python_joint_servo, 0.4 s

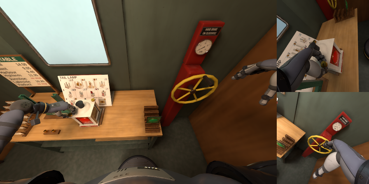R joints -20 76 70 132 93 -104 30, 329 -400 533, 0 0 -100, 100 0 0, 96, tips 15 -12 123, 21 106 124, 4 106 125, -13 107 122, -28 104 102. L joints -7 59 7 93 89 -68 -57, 435 446 195, 0 1 -100, -64 77 1, 18, tips 17 -30 124, 24 -64 125, 6 -63 124, -10 -42 56, -22 -42 51. Torso joints 882. Base. Camera 126 -4 770, 65 -3 -76, -5 -100 0
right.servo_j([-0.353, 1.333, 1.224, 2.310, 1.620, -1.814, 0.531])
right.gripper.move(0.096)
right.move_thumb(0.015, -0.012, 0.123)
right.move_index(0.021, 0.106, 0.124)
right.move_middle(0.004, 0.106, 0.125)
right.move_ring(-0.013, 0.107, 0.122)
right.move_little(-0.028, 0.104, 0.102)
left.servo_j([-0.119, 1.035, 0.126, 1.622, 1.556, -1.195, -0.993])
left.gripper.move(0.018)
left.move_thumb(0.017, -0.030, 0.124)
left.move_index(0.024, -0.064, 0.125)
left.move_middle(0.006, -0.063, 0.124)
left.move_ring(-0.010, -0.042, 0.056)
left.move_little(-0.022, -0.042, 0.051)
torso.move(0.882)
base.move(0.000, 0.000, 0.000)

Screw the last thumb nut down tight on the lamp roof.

right.servo_j([-0.348, 1.329, 1.233, 2.315, 1.626, -1.823, 0.532])
left.servo_j([0.045, 1.049, -0.008, 1.499, 1.663, -1.369, -1.301])
left.gripper.move(0.023)
left.move_thumb(0.017, -0.027, 0.124)
left.move_index(0.024, -0.067, 0.125)
left.move_middle(0.006, -0.066, 0.124)
left.move_ring(-0.010, -0.041, 0.056)
left.move_little(-0.021, -0.041, 0.051)
